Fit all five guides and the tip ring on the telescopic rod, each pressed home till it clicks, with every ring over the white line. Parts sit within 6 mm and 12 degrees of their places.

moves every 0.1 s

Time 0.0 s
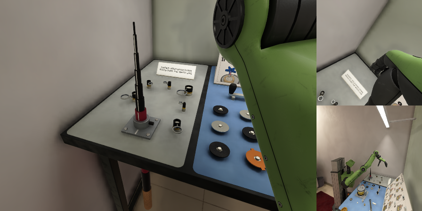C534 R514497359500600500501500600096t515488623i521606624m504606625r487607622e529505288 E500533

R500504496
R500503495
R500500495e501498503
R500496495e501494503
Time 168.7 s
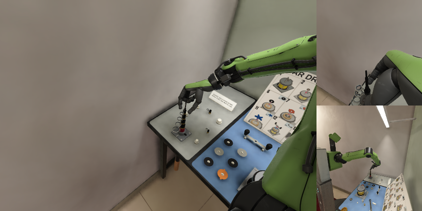C545 R527613355465583456422500562014t515526624i515568626m506543574r490540566e585531307 E473544

hold
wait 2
R500500496t500497500i500502500
R501500496
R503499498500501500500t500498500
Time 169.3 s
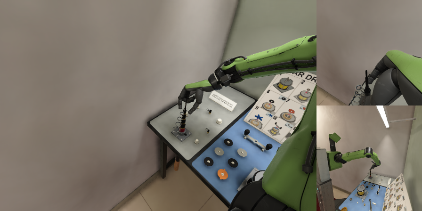C545 R527613355465583456422500562017t515524624i515569626m506543574r490540566e585531307 E473544

R506497502500502500500
R510496506500504500500
R515497510499507500500
R525504513498511501500
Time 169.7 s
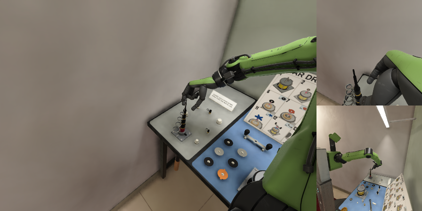C545 R532613360462583459427500568017t515524624i515569626m506543574r490540566e586532307 E473544

R535512514498514501500
R542517513498517500500
R544518511498518499500
R542517508499519498500
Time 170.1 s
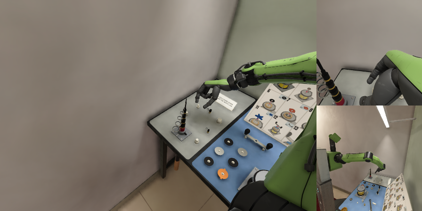C545 R549620370452581466446503584017t515524624i515569626m506543574r490540566e591540304 E473544

R540516506500519497500
R537514506501518497500
R535514505501518496500
R532512504501519495500
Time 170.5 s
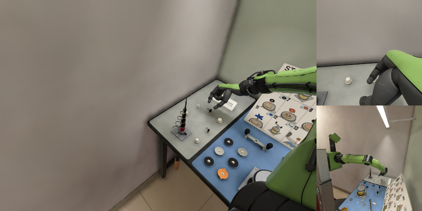C545 R565629377448583480470504595017t515524624i515569626m506543574r490540566e595547301 E473544

R529510502501519495500
R519513500502518494500
R507516498503517493500
R496516497503516492500
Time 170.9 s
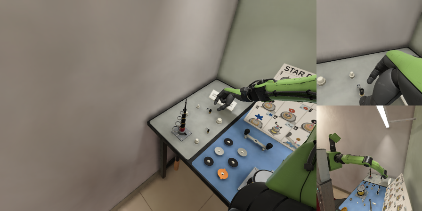C545 R573638382452588496496503600017t515524624i515569626m506543574r490540566e597550300 E473544

R491514494503516492500
R490509493502517494500
R493505493501518497500
R496502493500518499500
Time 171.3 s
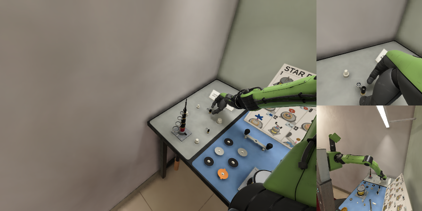C545 R570645384459591509521500598017t515524624i515569626m506544574r490540566e595549302 E473544

R497500493500516500500
R497498494500513500500
R498497494500509499500
hold
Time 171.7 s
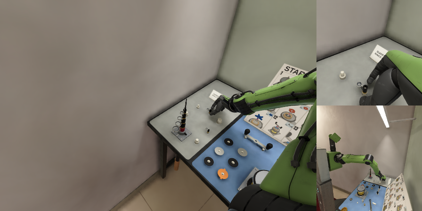C545 R569647384461591515537500593017t515524624i515569626m506543574r490540566e592548305 E473544

hold
R500492494500500500500
hold
R499493494500501500500t500505500i500495500
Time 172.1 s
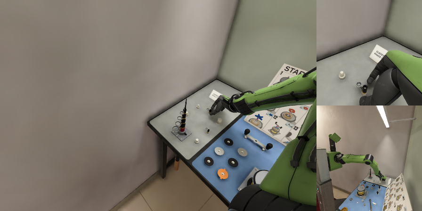C545 R569647384461591516537500593017t515524624i515569626m506543574r490540566e592547305 E473544

R498493494500502500500t500506500i500494500
R498494494500503500500t500506500i500494500
R498494495500504499500t500505500i500494500
R498494495500504499500t500504500i500494500
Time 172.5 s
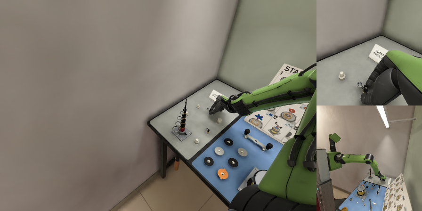C545 R568647384462591518541500591006t515531625i516561626m506543574r490540566e590547307 E473544

R498494496499504500500t500504500i501494500
R497494496499504500500t500505500i501495500
Rt500505500i500499499
Rt500505500
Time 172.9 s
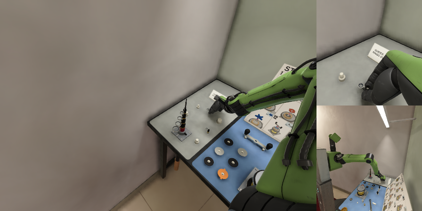C545 R568648385462591519545500589001t515536625i516559626m506544574r490540566e587546309 E473544

Rt500503499i501493498
Rt501506497i502488497m500500498r500500498
Rt501510496i503484495m500500497r500500497
Ri502485495m500500497r500500497
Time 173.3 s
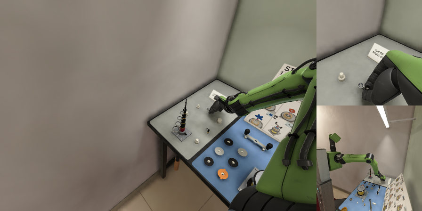C545 R568648385462591519545500589000t515536624i517557626m506544572r490540564e587546309 E473544

R499490494500498500500m500500497r500500497
R500488494500495500500m500500497r500500497
R500486493500492500500m500500497r500500497
R500485493500490500500
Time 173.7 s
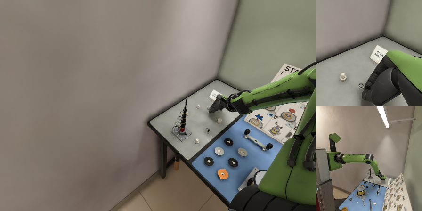C545 R568646385461591515537500593000t515536624i516557626m506544568r490540560e590546307 E473544

R500484493500489500500t501511496i502487495m500500497r500501497
R500485493500489500500
R499486493500491500500
R500488494500493500500i502488496m500500497r500501498
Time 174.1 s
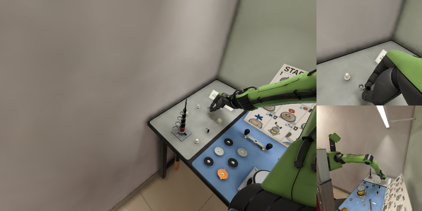C545 R568644385459591510525500597000t515535624i516556625m506544566r490541558e593547304 E473544

hold
hold
Rm500501498r500501499
hold
hold
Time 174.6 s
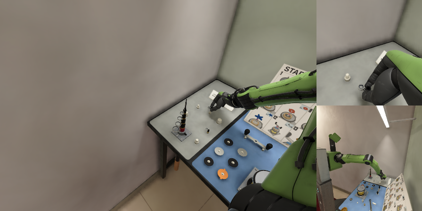C545 R568643385459591509522500598000t514536624i516556626m506545563r490543555e593547304 E473544

R499489493e506503494
R499482492e506495494
R500473492e506488494
R500467491e507483493
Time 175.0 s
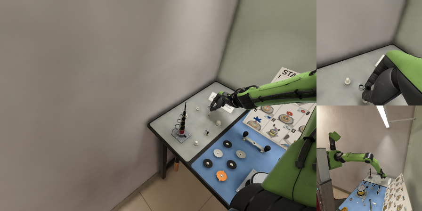C545 R568643385459591509521500598000t514536624i516556626m506545562r490543555e593549304 E473544

R500463491t503512497e507483493
R500465491e507483493
R500467491e506483494
R500468490e505483495
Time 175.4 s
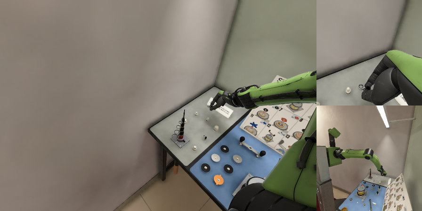C545 R568642385458590509521500598000t515536624i516556626m506545562r490543555e593547303 E473544

R499468490e505483495
R500469490e505483495
R500474490e504483496
R500482490e505492496
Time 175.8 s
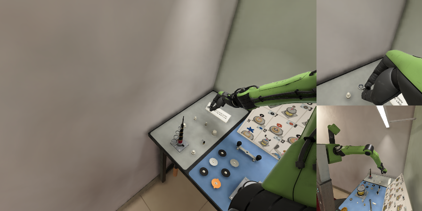C545 R568643385459591509521500598000t515536625i516556626m506545562r490543555e593548303 E473544

hold
hold
hold
hold
R499492492500499500500
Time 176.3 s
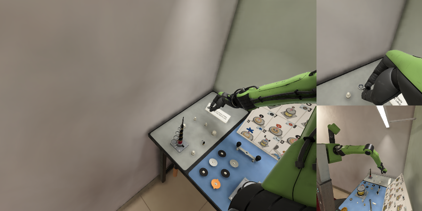C545 R567643385459591509521500598000t515536625i516556626m506545562r490543555e593547303 E473544

R497491491500497500500
R496490490500494500500
R493488488501489500500
R491486487501485500500
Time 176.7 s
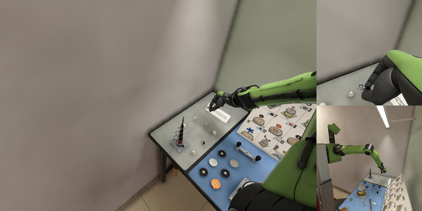C545 R566642384458591506515500599000t515536625i516556626m506545562r490543555e594548302 E473544

R489484485500482500500
R487483484500481500500
R486483482500481499500
R485482481500481499500
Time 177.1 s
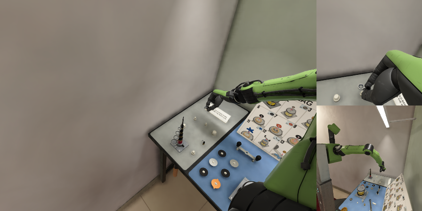C545 R561638380458591494485500599000t515536625i516556626m506545562r490543555e594547302 E473544

R484482480500481500500
R483481480500481500500
R482481480500481500500
R481480479500481500500
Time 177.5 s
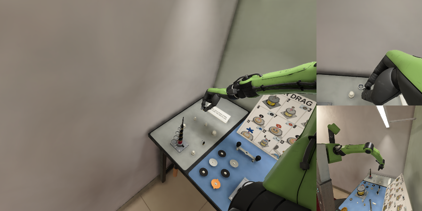C545 R554633375462591483459500591000t515536625i516556626m506545562r490543555e591544304 E473544

R480480478500481500500
R480479477500482500500
R479479477499482500500
R478478476499481500500
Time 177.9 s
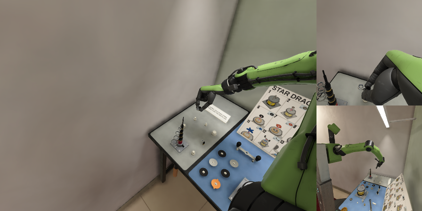C545 R546626369468591473436500577000t515536625i516556626m506545562r490543555e587538307 E473544

R474478474500481500500
R471480472500482500500
R468485471500485500500t501513496i502489496
R467490470500489500500
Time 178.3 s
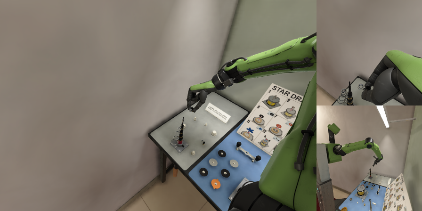C545 R534620361476591465418500557000t515536624i516556626m506545562r490543555e582532309 E473544

R472496475
R480500481
R490500489
hold
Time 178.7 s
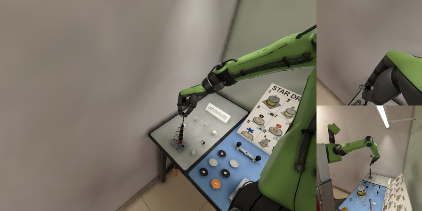C545 R525619354478591464415500553000t515536624i516556626m506545562r490543555e580529310 E473544

hold
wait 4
R500499497
hold
hold
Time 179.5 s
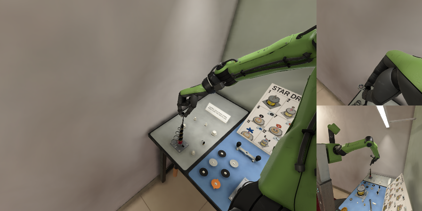C545 R525619354477591464416500554000t515536624i516556626m506545562r490543555e580529309 E473544

hold
R501501497501499500500
R503503497
R502504497501500500500
R500504497500502500500t503512496
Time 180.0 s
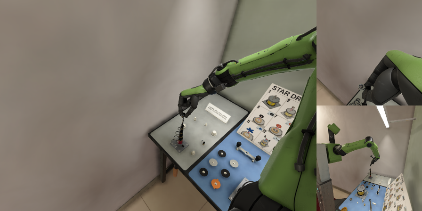C545 R526620354477591465415499553000t515536624i516556626m506545562r490543555e581530309 E473544

R499506496500504500500
R500507497500505500500
R500507497500505499500
R500506496500505499500
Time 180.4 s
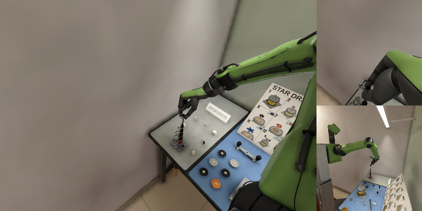C545 R526623354475591467419500558000t516536624i516556626m506545562r490543555e582531309 E473544

R500503496
hold
hold
hold
hold
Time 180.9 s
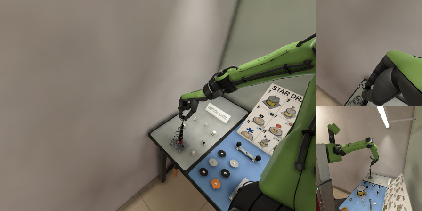C545 R526625354475591467420500560000t516536624i516556626m506545562r490543555e582532309 E473544

R499499497501501501500
R500500497501502502500
R500502497501503502500
R500503497500503501500
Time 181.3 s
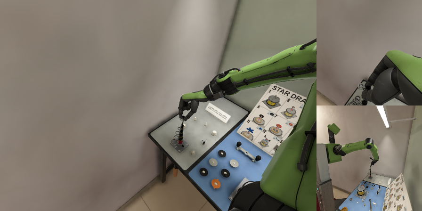C545 R526625354472591469422497563000t516536624i516556626m506545562r490543555e584533308 E473544

R500503497500504500500
R500504497500504500500
R499505496500505500500
R500506496500506500500
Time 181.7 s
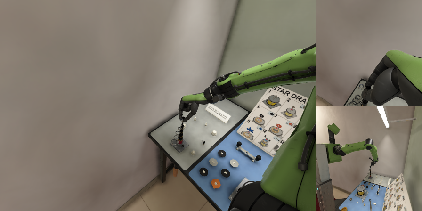C545 R526627354470591470426497567000t516536624i516556626m506545562r490543555e586535307 E473544

R500505497499507501500
R501505497497509502500
R501506498496510502500
R501505498497511502500
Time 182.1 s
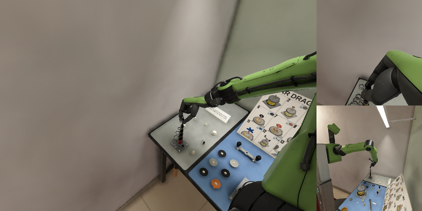C545 R526630354463589471436499577000t517537624i516556626m506545562r490543555e588538306 E473544

R501505498497511502500t500512496
R501505497497510502500
R501505498498508502500
R501504498498506502500
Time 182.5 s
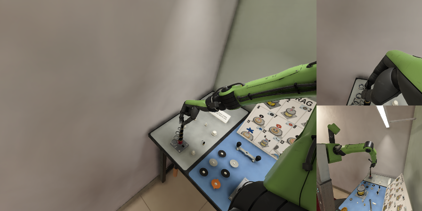C545 R527633354457586473447500585000t516537624i516556626m506545562r490543555e591542304 E473544

R500502498499504501500
hold
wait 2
Rt500506498i501494498
Rt500501500i500500501
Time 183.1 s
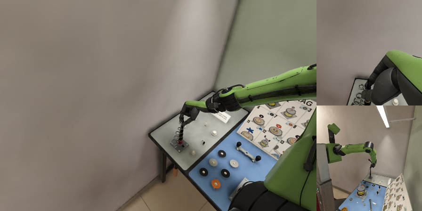C545 R527633354456586474449500586000t516536624i516557626m506545562r490543555e592542303 E473544

Rt500498500i500501500
Rt500497500i500502499
Rt500496500i500503499
Rt500492500i499509499m500500502r500499503
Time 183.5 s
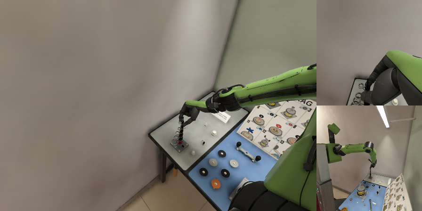C545 R527633354456586474449500586005t516533624i516560626m506545562r490543555e592542303 E473544

Rt499494500m500497504r500498506
Rm500500506r500498508
Rm500498506r500498506
R499499498m500500507r500499504
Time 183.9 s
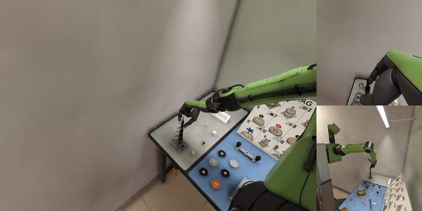C545 R527633354456586474449500586013t515528624i515567625m506543569r490540564e592542303 E473544

Rr500500502
Rr500500502
Rm500501502
hold
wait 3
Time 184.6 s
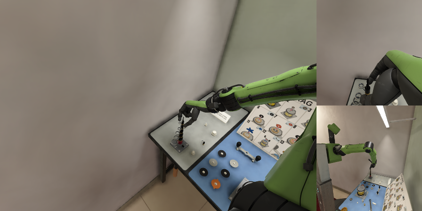C545 R527633354456586474449500586013t515527624i515567625m506544574r490540566e592542303 E473544

R500496498499499502500
R500494498498499503500
R500493498497499504500
R500493498498500504500
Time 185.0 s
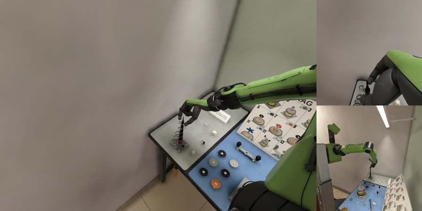C545 R527631354452583471448500586013t515527624i515567625m506544574r490540566e592543303 E473544

R500495498499500503500
hold
hold
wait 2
R500498497
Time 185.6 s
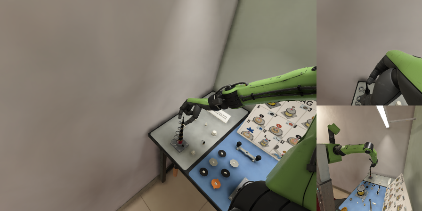C545 R527630355451582470448500586013t515527624i515567625m506544574r490540566e593543302 E473544

R501498496500499499500
hold
hold
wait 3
Rt500504500i500497500
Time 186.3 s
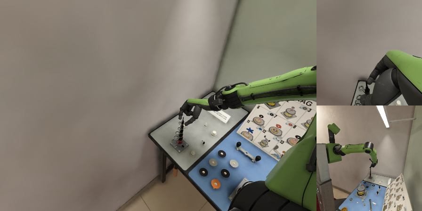C545 R527630354451582470447500585013t515527624i515567625m506544574r490540566e593543302 E473544

Rt500505500i500496500
Ri500496500
Rt500504500i500496500
Rt500504500i500496500
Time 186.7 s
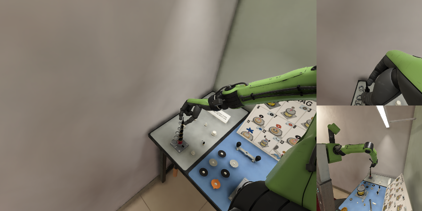C545 R527630354451582470447500585006t516532624i516563625m506544574r490540566e593543302 E473544

Rt499504500i500495500
Rt499504500i500495500
Rt500504500i501495500
Rt500504500i501495500
